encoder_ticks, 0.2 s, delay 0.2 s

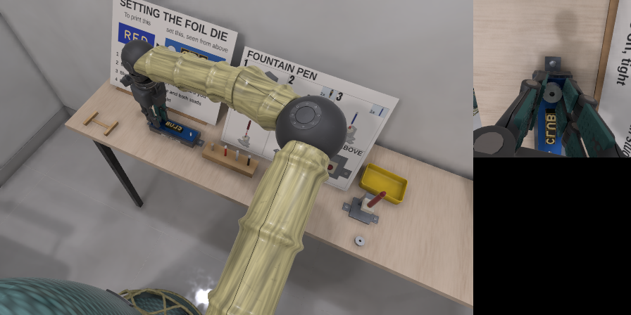R joints 109 1 72 89 110 74 4, 662 257 53, 0 0 -100, 98 -20 0, 23. Torso joints 502. Base. Camera 244 -206 801, 47 20 -86, 46 -88 5
3285,2062,2871,3065,3296,2891,2096,23,502,0,0,2048

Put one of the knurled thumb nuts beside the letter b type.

3284,2061,2870,3066,3295,2889,2098,38,502,0,0,2048
